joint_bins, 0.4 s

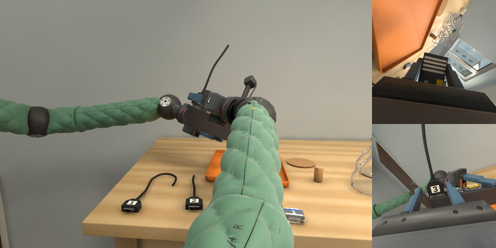R joints 64 34 -59 85 -28 47 -54, 900 -14 230, 2 100 8, 91 2 -42, 58. L joints 66 32 -64 82 103 -31 72, 1001 9 131, 46 -84 -29, 42 -9 90, 56. Torso joints 574. Camera 458 -626 313, 53 83 -19, 84 -54 -1

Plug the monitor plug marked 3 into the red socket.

122 147 136 139 132 137 129 134 144 124 112 119 107 113 137 106 128
